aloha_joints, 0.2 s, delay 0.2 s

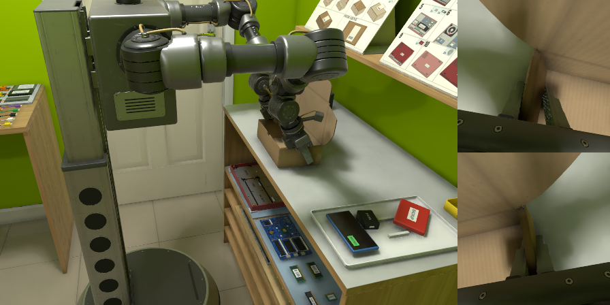R joints 93 10 -123 105 -61 -33 6, 554 -111 28, 48 -2 -88, -5 -100 0, 9. L joints 94 10 -122 104 -58 -32 -1, 559 99 33, 48 -2 -88, -4 -100 0, 30. Torso joints 723. Base. Camera 14 -1040 633, 25 84 -49, 96 -27 1
[1.633, 0.182, -2.127, 1.815, -1.017, -0.563, -0.013, 0.27, 1.631, 0.170, -2.148, 1.824, -1.057, -0.575, 0.107, 0.08, 0.723, 0.000, 0.000, 0.000]

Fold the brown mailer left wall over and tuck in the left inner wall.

[1.634, 0.217, -2.128, 1.828, -1.002, -0.562, -0.033, 0.09, 1.630, 0.175, -2.147, 1.822, -1.046, -0.566, 0.088, 0.00, 0.723, 0.000, 0.000, 0.000]
